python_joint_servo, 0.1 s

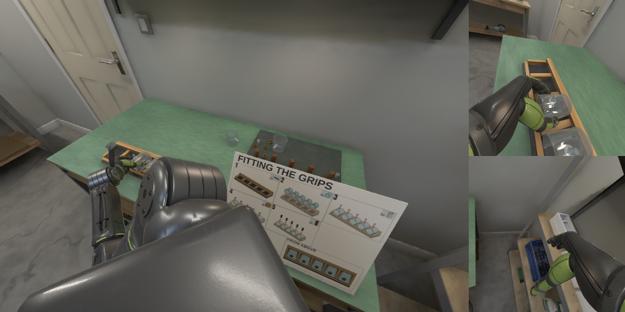R joints 123 40 -80 88 -93 97 -132, 504 -190 505, 0 0 -100, 100 0 0, 96, tips 15 -12 123, 21 106 124, 4 106 125, -13 107 122, -28 104 102. L joints -37 -1 98 97 48 -45 57, -130 699 62, 61 48 -63, 68 -73 10, 53, tips 16 -12 124, 24 -78 125, 7 -82 125, -10 -43 56, -22 -42 51. Torso joints 445. Base. Head 66 46. Camera 52 74 615, 28 63 -72, 91 -41 0
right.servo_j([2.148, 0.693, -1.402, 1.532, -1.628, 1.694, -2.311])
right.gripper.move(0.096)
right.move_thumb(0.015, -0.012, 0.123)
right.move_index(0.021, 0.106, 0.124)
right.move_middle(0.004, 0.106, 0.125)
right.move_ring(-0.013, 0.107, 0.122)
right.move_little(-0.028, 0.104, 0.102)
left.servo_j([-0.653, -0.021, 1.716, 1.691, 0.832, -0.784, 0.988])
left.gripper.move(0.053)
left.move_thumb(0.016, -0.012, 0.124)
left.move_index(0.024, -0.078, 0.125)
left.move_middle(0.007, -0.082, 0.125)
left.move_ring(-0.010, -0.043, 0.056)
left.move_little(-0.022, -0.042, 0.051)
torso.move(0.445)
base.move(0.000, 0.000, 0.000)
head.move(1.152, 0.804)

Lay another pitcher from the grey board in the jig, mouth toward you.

left.servo_j([-0.653, -0.021, 1.716, 1.689, 0.834, -0.782, 0.986])
left.gripper.move(0.039)
left.move_thumb(0.016, -0.016, 0.124)
left.move_index(0.024, -0.076, 0.125)
left.move_middle(0.007, -0.080, 0.125)
left.move_ring(-0.011, -0.043, 0.056)
head.move(1.150, 0.803)
